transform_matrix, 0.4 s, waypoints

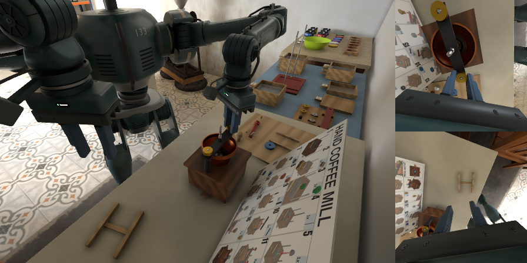R 496 -118 273, 0 -1 -100, -50 -86 1, 40. L 429 212 174, -2 0 -100, -100 -1 2, 24. Base. Camera 804 -62 512, -72 32 -62, 42 91 -2
right matrix: 0.864 -0.503 -0.003 0.496 -0.503 -0.864 -0.007 -0.118 0.001 0.007 -1.000 0.273; gripper: 0.040
left matrix: 0.011 -1.000 -0.018 0.429 -1.000 -0.011 0.004 0.212 -0.004 0.018 -1.000 0.174; gripper: 0.024
base: 0.000 0.000 0.000

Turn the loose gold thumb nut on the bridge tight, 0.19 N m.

right matrix: 0.864 -0.503 -0.003 0.496 -0.503 -0.864 -0.006 -0.118 0.001 0.007 -1.000 0.273
left matrix: -0.221 -0.975 -0.009 0.429 -0.975 0.221 0.000 0.212 0.002 0.009 -1.000 0.173; gripper: 0.000
base: 0.000 0.000 -0.001
